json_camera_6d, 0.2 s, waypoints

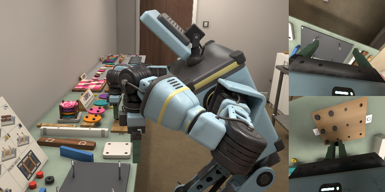R -147 103 1432, -1 95 32, -5 31 -95, 12. L -27 152 809, -1 95 31, 10 31 -94, 110. Base. Camera 604, 2 -95 -32
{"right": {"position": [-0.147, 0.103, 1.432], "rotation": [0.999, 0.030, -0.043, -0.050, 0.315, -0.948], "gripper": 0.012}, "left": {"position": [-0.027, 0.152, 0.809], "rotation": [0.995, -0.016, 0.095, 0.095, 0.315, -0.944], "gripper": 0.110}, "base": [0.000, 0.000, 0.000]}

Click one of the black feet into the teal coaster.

{"right": {"position": [-0.161, 0.067, 1.445], "rotation": [0.999, 0.029, -0.044, -0.050, 0.314, -0.948], "gripper": 0.000}, "left": {"position": [-0.027, 0.152, 0.809], "rotation": [0.995, -0.016, 0.095, 0.095, 0.314, -0.944], "gripper": 0.110}, "base": [0.000, 0.000, 0.000]}
